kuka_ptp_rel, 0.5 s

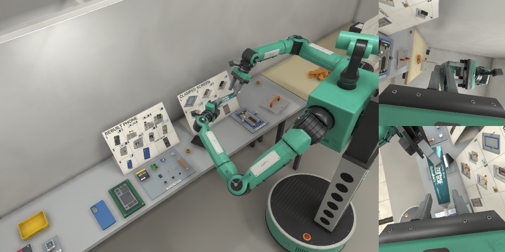R joints 92 10 -78 92 -92 71 11, 566 162 323, 13 51 -85, 95 -30 -4, 44. L joints 28 51 -18 100 -44 60 -159, 591 251 292, 21 -98 0, -1 -1 100, 10. Torso joints 647. Base. Camera -225 1181 1357, 54 -45 -71, -71 -70 -9

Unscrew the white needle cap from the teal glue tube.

R: PTP_REL {A1 -3.41, A2 8.09, A3 3.18, A4 8.78, A5 -1.73, A6 -7.75, A7 31.20}
R: GRIP(29.8)
L: PTP_REL {A1 0.25, A2 0.12, A3 -0.11, A4 -0.01, A5 -0.05, A6 0.11, A7 0.21}
L: GRIP(6.9)
SET_torso({t1 -1.4})
